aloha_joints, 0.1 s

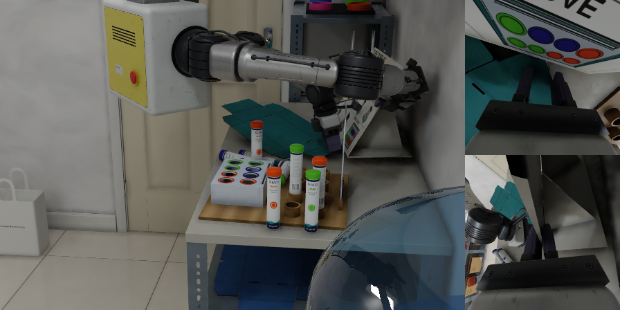R joints 88 64 -102 90 150 -47 -52, 571 -297 1045, 23 83 -50, 80 -46 -40, 8. L joints 79 -8 -103 74 71 -68 64, 493 -182 893, 19 -13 -97, -42 -91 4, 35. Torso joints 361. Base. Camera -741 -1607 1528, 49 80 -34, 85 -52 0
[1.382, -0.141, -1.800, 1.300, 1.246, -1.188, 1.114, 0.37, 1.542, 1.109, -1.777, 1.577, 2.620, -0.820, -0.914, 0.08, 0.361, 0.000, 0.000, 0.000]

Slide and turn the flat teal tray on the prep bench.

[1.409, -0.085, -1.797, 1.404, 1.236, -1.207, 1.131, 0.37, 1.549, 1.113, -1.783, 1.592, 2.591, -0.798, -0.918, 0.04, 0.360, 0.000, 0.000, 0.000]
